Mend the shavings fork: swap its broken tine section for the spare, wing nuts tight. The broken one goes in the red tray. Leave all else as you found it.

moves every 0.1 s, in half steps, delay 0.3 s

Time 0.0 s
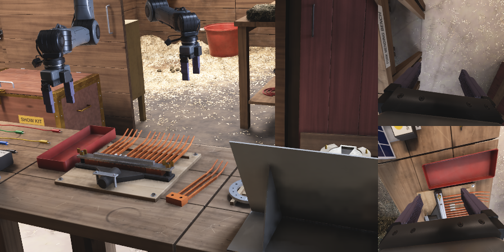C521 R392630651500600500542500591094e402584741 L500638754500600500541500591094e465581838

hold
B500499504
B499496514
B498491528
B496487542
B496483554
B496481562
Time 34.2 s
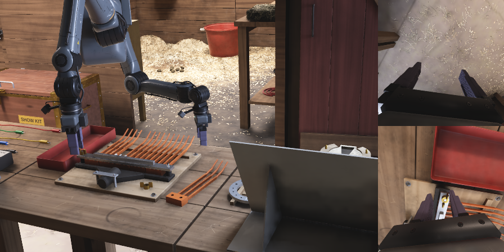C521 R401663635500600500509500600041e416525667 L507720782500600500489500599094e435663835

R556498486500508500500
R560500500498508498500
R542500526498510500500
R514500548500510500500
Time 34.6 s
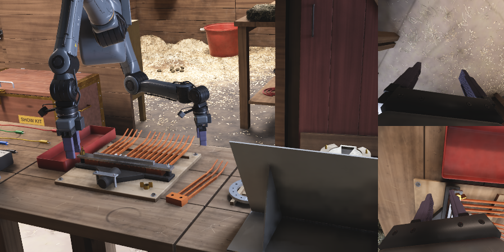C521 R406663627499600501515500599040e418526666 L507720782500600500489500599094e435663835

R484500546502510500500
R458500534502510500500
R444500520500510500500e506502498
R438500506500510500500e528510486
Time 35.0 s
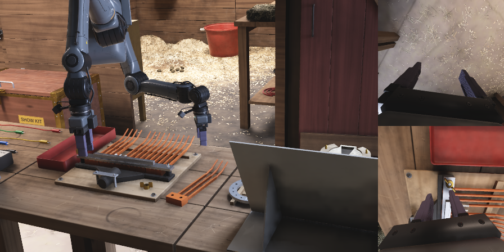C521 R412662633500600500522500597040e418524668 L507720781500600500489500599094e435663835

R454500480500508500500e528518480
R476498456500508500500e510520482
R508498454500508500500
R534498462500510502500
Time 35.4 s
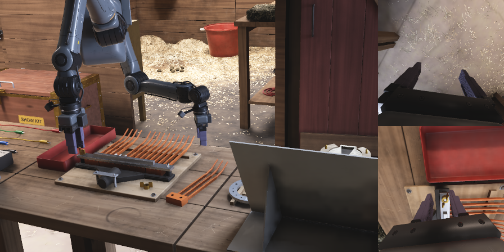C521 R401662636500600500530500595041e421525666 L507720782500600500489500599094e435663835

R552500474498510500500
R558500488498510500500
R544498516500510500500
R524500542500508500500
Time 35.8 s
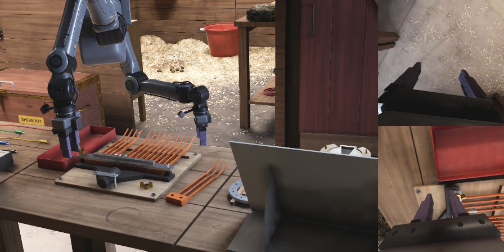C521 R404662628499600501536500593040e423527665 L507720782500600500489500599094e435663835

R494500548500508500500
R468500544502510498500
R450500534502510498500
R440500520500510500500e498506496
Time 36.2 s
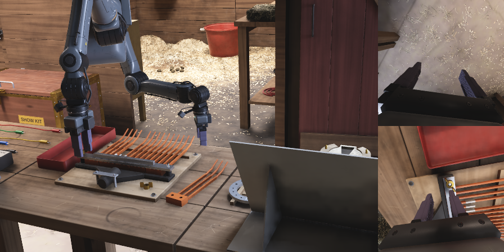C521 R411662632499600500542501591040e424524667 L507720781500600500489500599094e435663835

R450500490500510500500e514516484
R468500462500508500500
R498498452500508502500
R526498454500510502500
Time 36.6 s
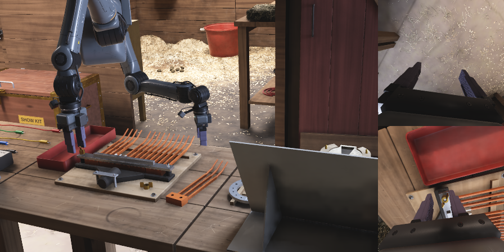C521 R401662638500600500550500587040e423525666 L507720782500600500489500599094e435663835

R546498464500510500500
R554500476498508500500
R548500506498510500500
R532500536500510500500
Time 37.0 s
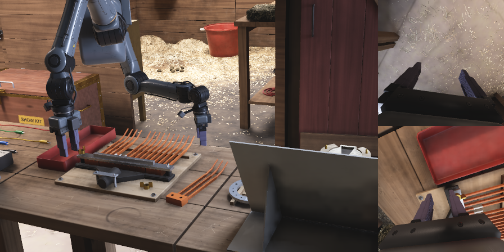C521 R402662629500600501555500583040e424527664 L507720782500600500489500599094e435663835

R504500548500510498500
R478500548500510498500
R454500540502510500500
R446500530502508500500
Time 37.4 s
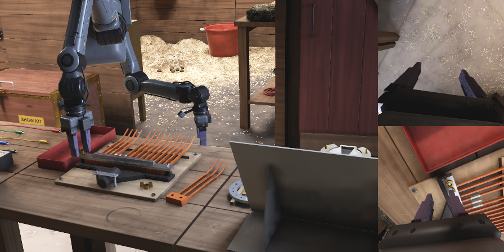C521 R410662631499600500561500579040e425524667 L507720781500600500489500599094e435663835

R482500512500504500500
R524500498e516500500
R536500492
R528500496
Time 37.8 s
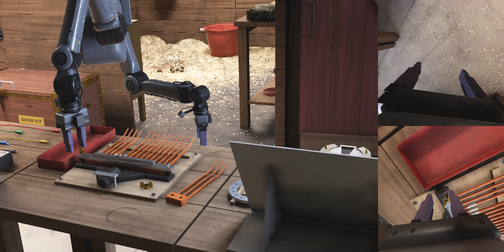C521 R401662639500600500566500575040e422523668 L507720782500600500489500599094e435663835

R512500498
hold
hold
hold
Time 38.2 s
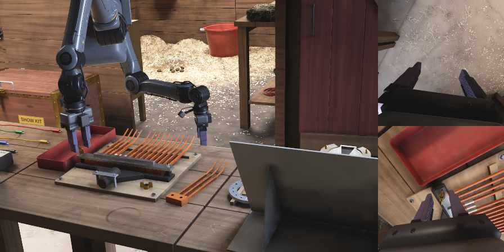C521 R408662638500600500566500575040e425523668 L507720782500600500489500599094e435663835

R500500500500500500460
hold
hold
hold
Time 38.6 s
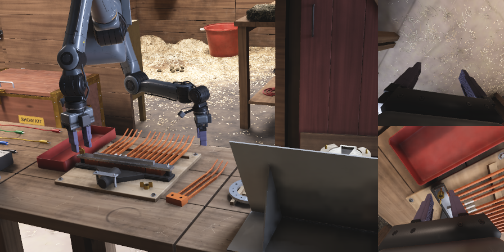C521 R408662638500600500566500575040e425523668 L507720782500600500489500599094e435663835

hold
hold
hold
hold
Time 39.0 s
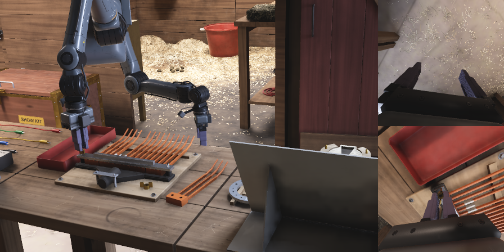C521 R408662637500600500566500575004e425523668 L507720782500600500489500599094e435663835

R500500500500482500500
R500500500500450500500
R500498500500430500500
R500498500500424500500
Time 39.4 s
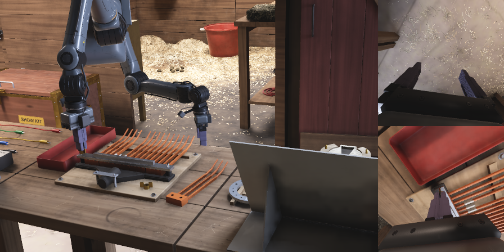C521 R408662638500600500562500578003e425523668 L507720782500600500489500599094e435663835

R500498500500422500500
R500498500500422500500
R500496500500440500500
R500494500500472500500
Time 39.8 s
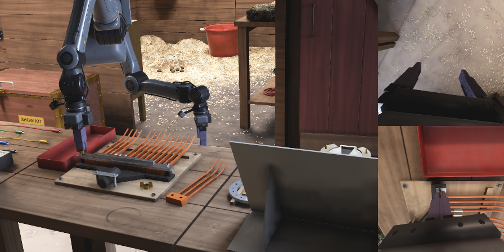C521 R408662638500600500510500600003e430524667 L507720782500600500489500599094e435663835

R500488500
R500480500
R500480500
hold
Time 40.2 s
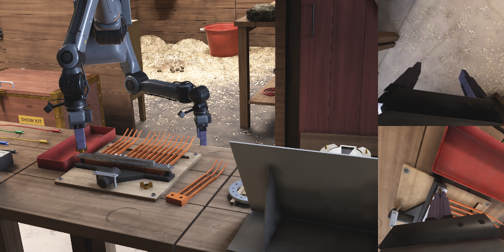C521 R408660638500600500483500598003e432524668 L507720782500600500489500599094e435663835

hold
hold
R498498478500508500500e502508494
R498498450500520500500
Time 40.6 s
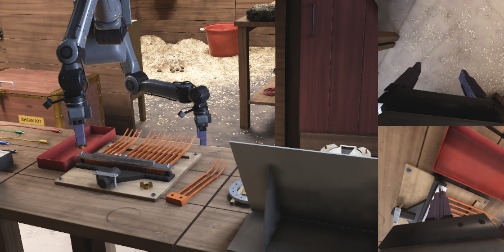C521 R408657638500600500483500599003e432522670 L507720782500600500489500599094e435663835

R498498424500530500500
R498504412500534500500
R496532424500530500500
R498558448498520500500
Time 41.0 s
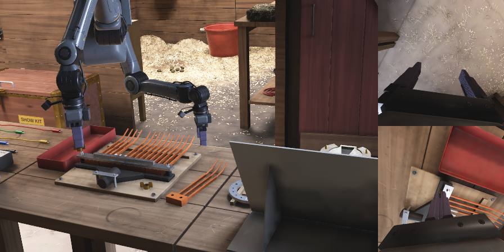C521 R407657628500600500497500600003e431525667 L507720782500600500489500599094e435663835

R500562476498510500500
R500552494
R500536500
R500522500
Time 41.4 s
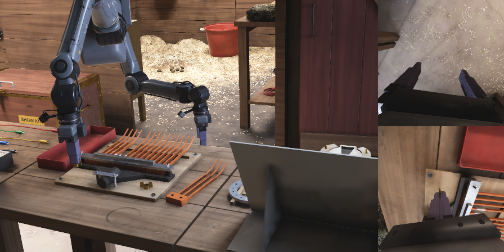C521 R407667615500600500513500599003e426535658 L507720782500600500489500599094e435663835

R500510500
hold
hold
R500502500500500500529
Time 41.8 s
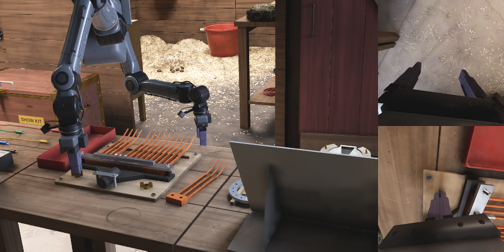C521 R407673615500600500513500599003e426539656 L507720782500600500489500599094e435663835

hold
hold
hold
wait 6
R500490500
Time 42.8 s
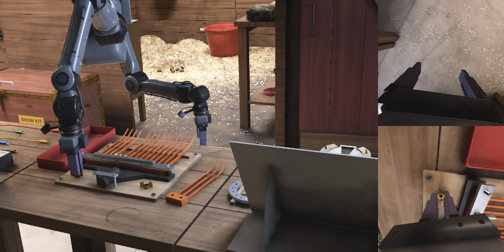C521 R407673615500600500513500599032e426539656 L507720782500600500489500599094e435663835

R500476500
R504458500
R508440502500502500500
R530440506500508500500e518454534
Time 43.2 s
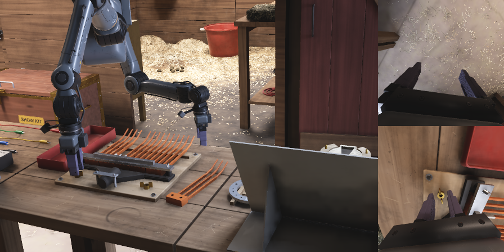C521 R407670615500600500513500599032e426537657 L507720782500600500489500599094e435663835

R564454510500516500500
R590472514502520500500
R600488516502522500500
R602500516500524500500
